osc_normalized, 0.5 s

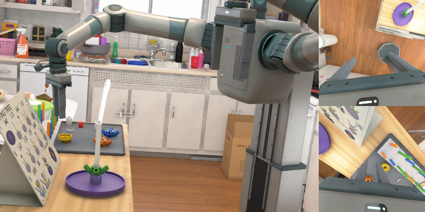R 679 -330 1042, -8 0 -100, 23 -97 -2, 30. L 403 380 1343, 0 0 -100, 0 -100 0, 128. Camera 1136 1488 1519, -43 -88 -22, -90 42 9

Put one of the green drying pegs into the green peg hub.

[-0.059, -0.743, 0.017, 0.019, -0.103, 0.351, 0.53, -0.001, -0.004, 0.001, 0.000, 0.000, 0.000, -1.00]
